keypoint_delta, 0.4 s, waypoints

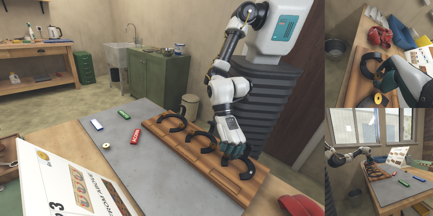R 248 392 386, 0 100 0, 29 0 -96, 14, tips 14 26 124, 16 65 125, 6 45 69, -10 42 62, -22 41 56. Base. Camera 447, 2 50 87, 100 -5 0

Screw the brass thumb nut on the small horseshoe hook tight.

R500500500503499492498499509t484507500i514493500m500500500r500500500l501500499 B500500500
